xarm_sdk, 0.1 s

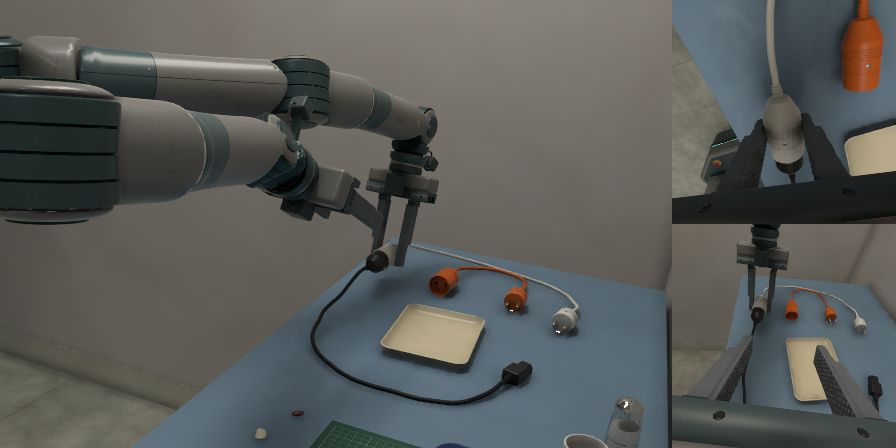R 542 440 1026, 17 85 -50, 98 -20 0, 76. L 527 740 861, -4 -25 -97, 98 -20 1, 41. Camera 857 -525 1330, -31 90 -30, 93 35 7
right.set_servo_cartesian([541.5, 439.7, 1026.1, -180.0, -60.2, 78.7])
right.set_gripper_position(507)
left.set_servo_cartesian([526.8, 739.7, 860.7, 179.6, 14.6, 78.6])
left.set_gripper_position(274)

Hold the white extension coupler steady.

right.set_servo_cartesian([541.3, 439.6, 1026.1, -180.0, -60.2, 78.7])
left.set_servo_cartesian([529.6, 721.5, 919.3, 179.9, 14.8, 78.6])
left.set_gripper_position(201)
